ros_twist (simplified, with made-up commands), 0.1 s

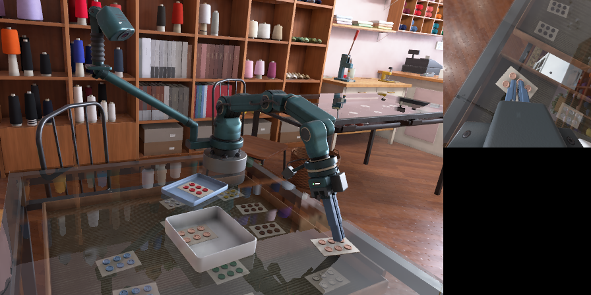R 502 15 30, 39 16 -91, 39 -92 0, 4. Camera 936 -536 426, -83 46 -32, 46 88 8

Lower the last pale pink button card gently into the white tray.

twist: {linear: {x: 0.000, y: 0.003, z: -0.041}, angular: {x: 0.00, y: 0.00, z: 0.00}}
gripper: {position: 0.007}
